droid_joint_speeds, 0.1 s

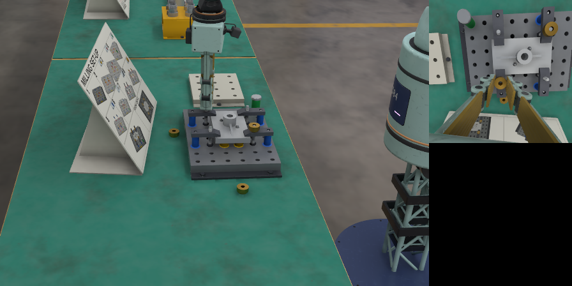R joints -3 43 115 0 22 -166, 725 40 105, 0 0 -100, 18 98 0, 28. Torso joints 221. Camera 902 1644 904, -11 -86 -50, -99 11 3

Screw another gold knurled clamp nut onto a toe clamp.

[0.00, 0.02, 0.01, 0.00, -0.03, 0.00, 1.00, 0.000]
